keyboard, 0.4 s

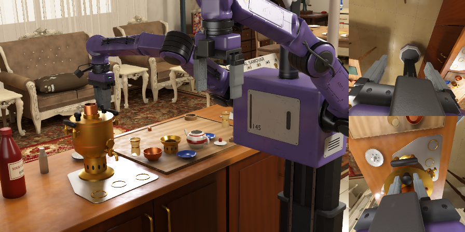R -276 492 1767, 0 100 0, 73 0 -68, 32. L 87 275 1087, 0 100 0, -68 0 74, 94. Base. Camera 1684, -1 29 96, 100 3 0

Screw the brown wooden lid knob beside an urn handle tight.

R> q46
